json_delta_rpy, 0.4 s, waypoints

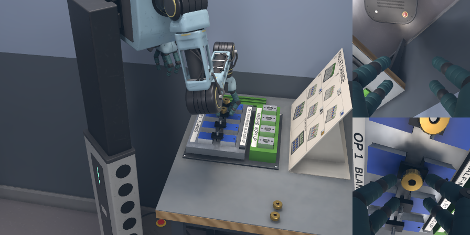R 295 -127 50, -6 -13 -99, 88 -48 1, 35, tips 19 -25 131, 19 26 131, -19 24 131, -19 -24 131. L 242 182 104, 0 0 -100, -7 100 0, 52, tips 19 34 131, 19 -34 131, -19 -34 131, -19 34 131. Base. Camera -548 -1219 922, 42 72 -55, 85 -52 -3

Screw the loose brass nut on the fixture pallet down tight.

{"right": {"position": {"x": 18.1, "y": -0.3, "z": -0.7}, "rotation": {"roll": 0.3, "pitch": 0.3, "yaw": 61.2}, "thumb": {"thumb_x": 0.0, "thumb_y": 0.1, "thumb_z": 0.0}, "index": {"index_x": 0.0, "index_y": -0.2, "index_z": 0.0}, "middle": {"middle_x": 0.0, "middle_y": 0.2, "middle_z": 0.2}, "ring": {"ring_x": 0.0, "ring_y": -0.2, "ring_z": 0.0}}, "left": {"position": {"x": 0.1, "y": 0.0, "z": 0.0}, "index": {"index_x": 0.0, "index_y": 0.2, "index_z": 0.0}, "middle": {"middle_x": 0.0, "middle_y": -0.3, "middle_z": 0.0}, "ring": {"ring_x": 0.0, "ring_y": 0.3, "ring_z": 0.0}}, "base": {"forward": -0.1, "left": 0.0, "turn_left": 0.0}}
